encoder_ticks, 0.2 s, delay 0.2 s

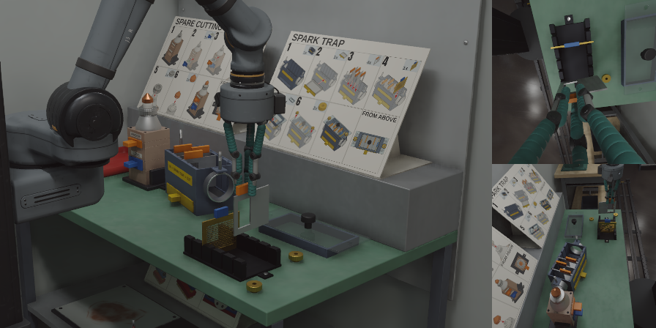R joints 88 -74 17 118 -14 52 28, 365 -231 171, 0 0 -100, 83 56 0, 14. Torso joints 846. Camera -563 -1228 625, 65 70 -29, 73 -68 1
3048,1207,2247,3390,1894,2639,2372,14,846

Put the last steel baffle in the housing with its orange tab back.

2961,1185,2191,3344,1856,2751,2172,0,846
